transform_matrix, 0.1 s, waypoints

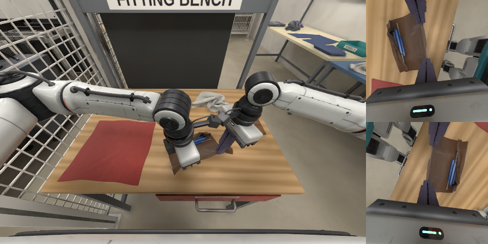R 372 -141 963, -5 13 -99, 94 34 0, 2. L 328 -16 962, 5 -13 -99, -94 -34 0, 2. Base. Head 0 49. Camera 148 0 1375, 66 0 -75, 0 -100 0
right matrix: -0.335 0.941 -0.046 0.372 0.933 0.338 0.127 -0.141 0.135 0.000 -0.991 0.963; gripper: 0.002
left matrix: 0.332 -0.942 0.046 0.328 -0.933 -0.336 -0.133 -0.016 0.141 0.001 -0.990 0.962; gripper: 0.002
base: 0.000 0.000 0.000
head: -0.001 0.850

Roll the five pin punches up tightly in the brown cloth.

right matrix: -0.335 0.941 -0.049 0.400 0.931 0.339 0.134 -0.131 0.143 -0.001 -0.990 0.987; gripper: 0.000
left matrix: 0.330 -0.943 0.046 0.356 -0.933 -0.333 -0.135 -0.006 0.143 0.001 -0.990 0.986; gripper: 0.000
head: -0.001 0.836
